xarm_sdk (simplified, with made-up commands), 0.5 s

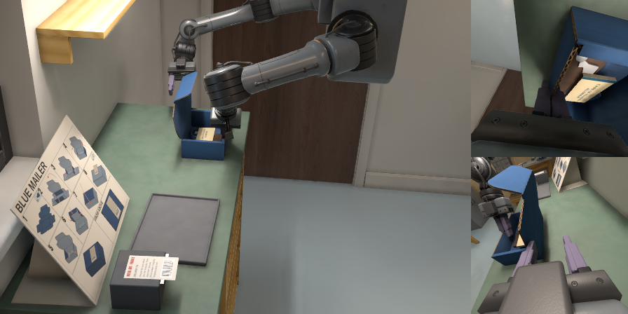R 563 -182 115, -6 94 -34, 100 3 -7, 51. L 381 -29 42, 2 -50 -87, 100 4 0, 7. Base. Camera 222 1694 993, 6 -86 -51, -100 -9 3
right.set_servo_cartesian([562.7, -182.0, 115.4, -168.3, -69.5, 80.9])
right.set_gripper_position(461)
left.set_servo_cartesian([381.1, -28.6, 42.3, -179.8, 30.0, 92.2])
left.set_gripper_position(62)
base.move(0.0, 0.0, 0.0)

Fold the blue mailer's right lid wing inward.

right.set_servo_cartesian([534.7, -147.3, 125.4, -164.6, -69.4, 77.7])
right.set_gripper_position(676)
left.set_servo_cartesian([381.5, -28.6, 42.3, -180.0, 29.9, 92.2])
left.set_gripper_position(0)
base.move(0.0, 0.1, 0.0)
